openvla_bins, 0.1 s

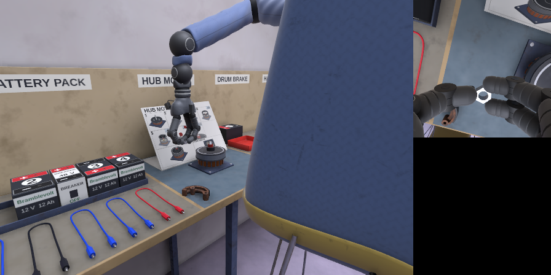R -87 22 870, 1 97 25, 56 -21 80, 8, tips 0 -18 158, 15 10 160, -15 14 160. Base. Camera 386, -2 -97 -25

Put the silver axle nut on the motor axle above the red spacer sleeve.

138 124 139 128 115 124 0 128 128 128 128 128 128 128 128 128 128 128 128
